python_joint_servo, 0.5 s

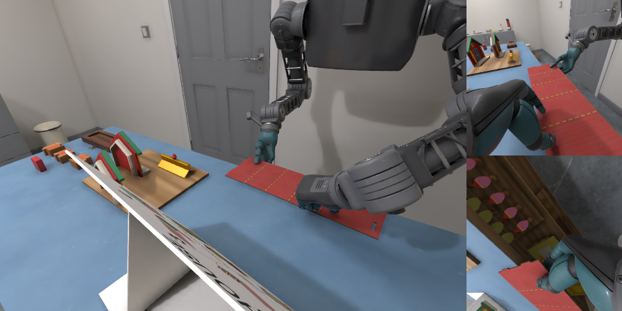R joints -35 -1 -9 129 8 -42 163, 420 -151 1, 95 31 1, 1 0 -100, 0, tips 15 38 125, 21 52 125, 4 52 125, -13 51 123. L joints 55 17 -54 53 95 -93 -56, 530 84 25, -46 1 -89, 3 100 0, 26, tips 15 -18 124, 15 -75 125, 6 -44 74, -10 -40 66. Torso joints 340. Base. Camera 979 186 397, -69 -53 -48, -59 81 -5
right.servo_j([-0.612, -0.014, -0.155, 2.245, 0.133, -0.728, 2.841])
right.gripper.move(0.000)
right.move_thumb(0.015, 0.038, 0.125)
right.move_index(0.021, 0.052, 0.125)
right.move_middle(0.004, 0.052, 0.125)
right.move_ring(-0.013, 0.051, 0.123)
left.servo_j([0.966, 0.298, -0.945, 0.924, 1.653, -1.618, -0.979])
left.gripper.move(0.026)
left.move_thumb(0.015, -0.018, 0.124)
left.move_index(0.015, -0.075, 0.125)
left.move_middle(0.006, -0.044, 0.074)
left.move_ring(-0.010, -0.040, 0.066)
torso.move(0.340)
base.move(0.000, 0.000, 0.000)

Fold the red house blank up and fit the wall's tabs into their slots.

right.servo_j([-0.612, -0.013, -0.155, 2.245, 0.135, -0.728, 2.841])
right.gripper.move(0.001)
right.move_thumb(0.022, 0.084, 0.097)
right.move_index(0.019, 0.029, 0.112)
right.move_middle(0.005, 0.037, 0.117)
right.move_ring(-0.012, 0.043, 0.119)
left.servo_j([0.971, 0.292, -0.944, 0.903, 1.658, -1.631, -0.995])
left.gripper.move(0.028)
left.move_thumb(0.015, -0.017, 0.124)
left.move_index(0.015, -0.077, 0.125)
